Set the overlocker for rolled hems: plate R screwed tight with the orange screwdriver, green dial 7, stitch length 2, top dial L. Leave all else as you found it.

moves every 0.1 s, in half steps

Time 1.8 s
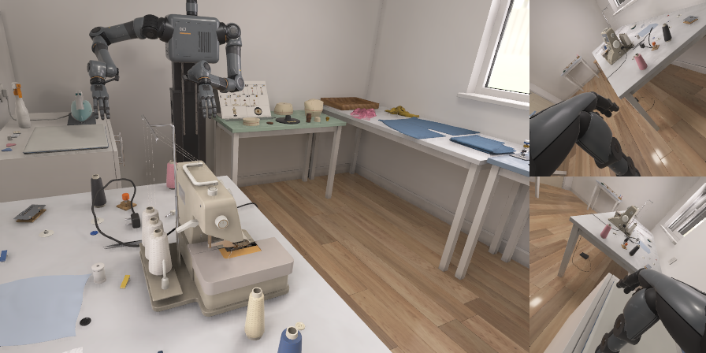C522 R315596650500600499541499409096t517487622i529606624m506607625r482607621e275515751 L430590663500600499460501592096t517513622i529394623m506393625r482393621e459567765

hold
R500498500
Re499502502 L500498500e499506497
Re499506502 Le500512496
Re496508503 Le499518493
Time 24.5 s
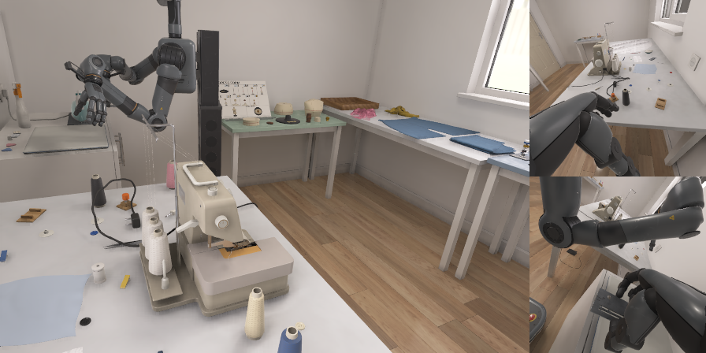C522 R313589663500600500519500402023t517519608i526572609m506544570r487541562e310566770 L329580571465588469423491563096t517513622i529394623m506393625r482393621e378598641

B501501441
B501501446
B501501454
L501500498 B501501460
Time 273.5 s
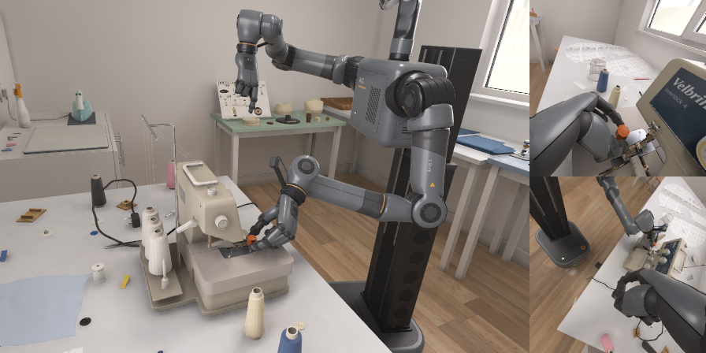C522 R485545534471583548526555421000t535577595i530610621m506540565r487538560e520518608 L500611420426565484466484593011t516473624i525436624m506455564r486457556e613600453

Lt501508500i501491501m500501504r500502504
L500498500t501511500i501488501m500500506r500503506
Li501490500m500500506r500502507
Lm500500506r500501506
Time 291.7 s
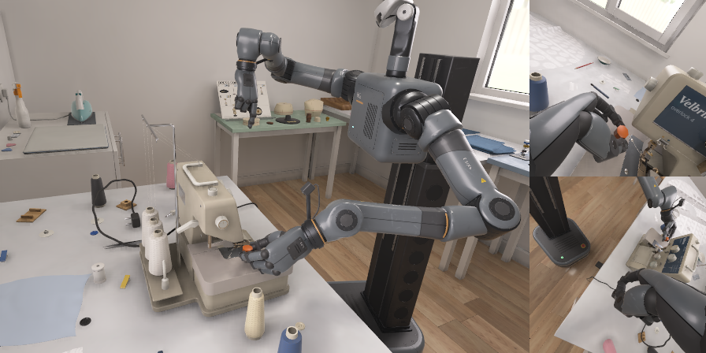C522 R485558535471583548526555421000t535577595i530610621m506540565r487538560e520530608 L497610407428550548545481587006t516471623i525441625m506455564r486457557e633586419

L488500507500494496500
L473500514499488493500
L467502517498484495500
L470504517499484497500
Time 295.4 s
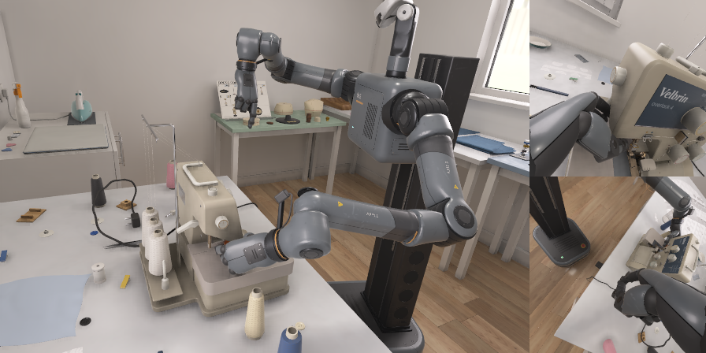C522 R485558534471583548526555421000t535577595i530610621m506540565r487538560e520530608 L487611412467552579585480549006t517470623i525440625m506455564r486457557e609590417

L504494502500478500500e528500502
L505498503500466500500
L505498503498462499500
L505500504500462500500
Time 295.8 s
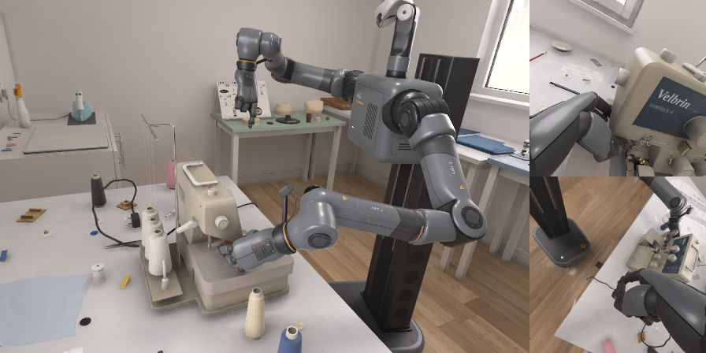C522 R485558534471583548526555421000t535577595i530610621m506540565r487538560e520530608 L487610412452553570572480566006t517470623i525440625m506455564r486457557e616591419

L505500504500464500500
L505500504500462500500
L505500504500462500500
L502500505500462500500
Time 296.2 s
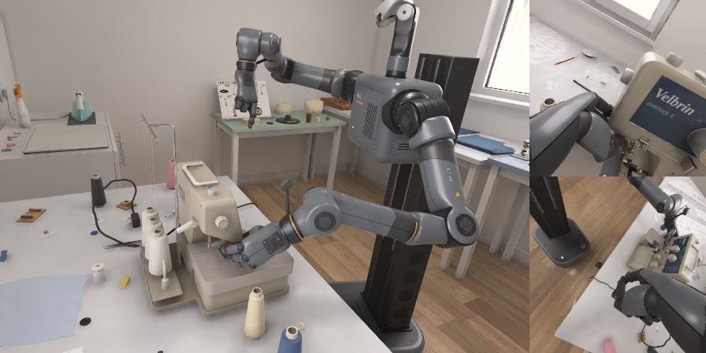C522 R485558534471583548526555421000t535577595i530610621m506540565r487538560e520530608 L487610412434553554552479583006t517470623i525440625m506455564r486457557e618600428

L502502505500462500500
L503504504499470502500
L501508503
L497508501500506500500
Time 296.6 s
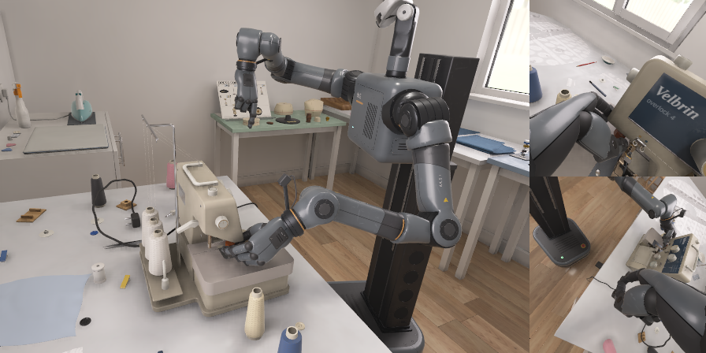C522 R485558535471583548526555421000t535577595i530610621m506540565r487538560e520530608 L488611412424552539534480592006t517470623i525440625m506455564r486457557e617607439

L497506496500524500500
L495504496501534498500
L495504496501538498500
L495504496500538500500
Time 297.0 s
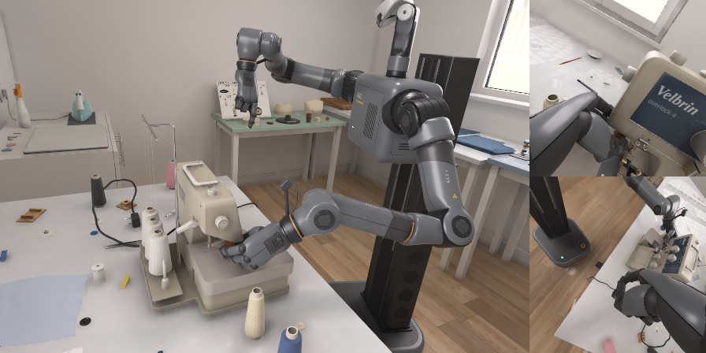C522 R485558534471583548526555421000t535577595i530610621m506540565r487538560e520530608 L487611412435552555553480582006t517470623i525440625m506455564r486457557e618600428

L498504495500538500500
L497504496501538498500t505477492i498524490e491442440
L495504496499538497500
L495504496498538499500
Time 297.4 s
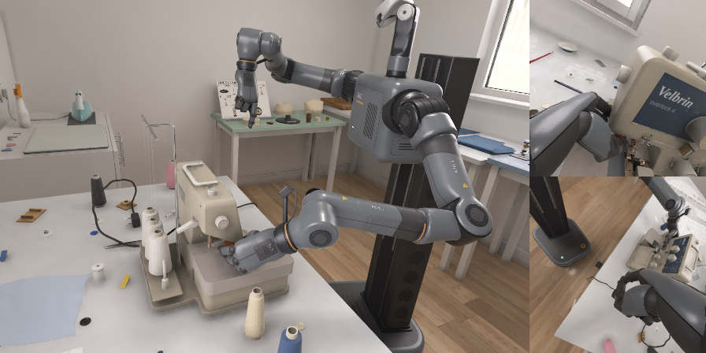C522 R485558535471583548526555421000t535577595i530610621m506540565r487538560e520530608 L487611412452553571573480565006t518470623i525439625m506455564r486457557e616588416

L495504497500538500500
L496498498500530500500
L498494499500516500500
L504492497500498500500
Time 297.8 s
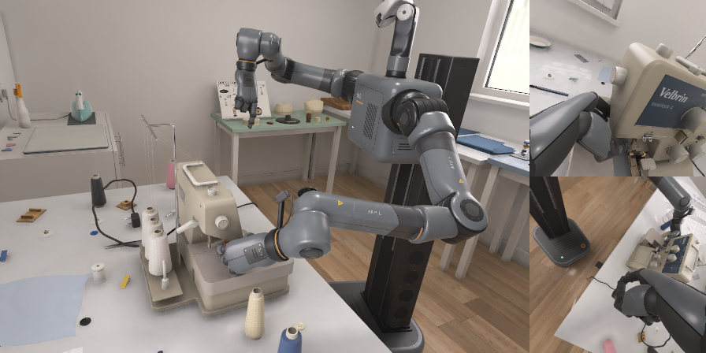C522 R485558534471583548526555421000t535577595i530610621m506540565r487538560e520530608 L486611412468553579585480549006t517470623i525440625m506455564r486457557e610585413

L513492495500482500500
L521494493500476500500
L521498493500474500500
L521500493500472500500
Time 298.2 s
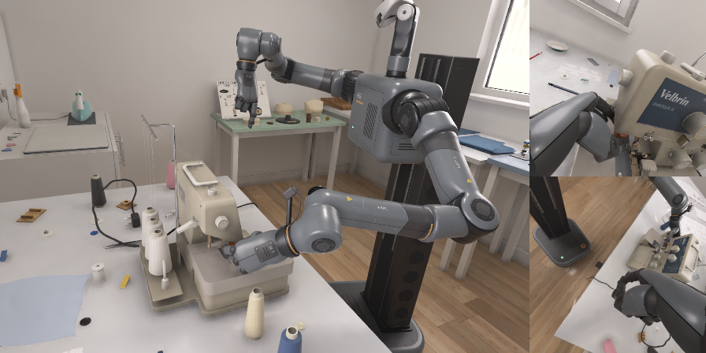C522 R485558535471583548526555421000t535577595i530610621m506540565r487538560e520530608 L490610410456553573577480561006t517470623i525440625m506455564r486457557e618585414

L526500493500468500500
L528500493500464500500
L529498494500464500500
L528498493500466500500
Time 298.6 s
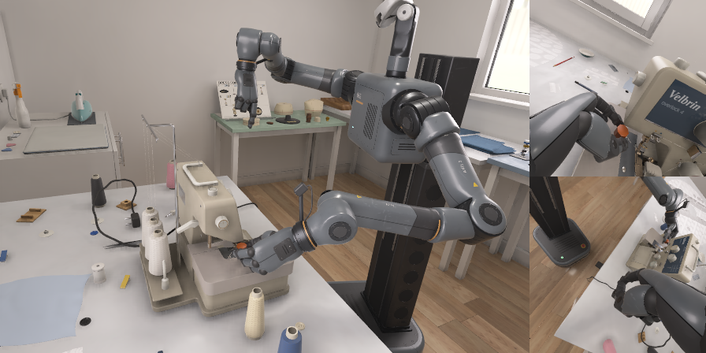C522 R485558534471583548526555421000t535577595i530610621m506540565r487538560e520530608 L495609408439553559559480578006t517470623i525440625m506455564r486457557e627590421

L523498493500472500500
L515498496500480500500
hold
Lt504477492i498524489
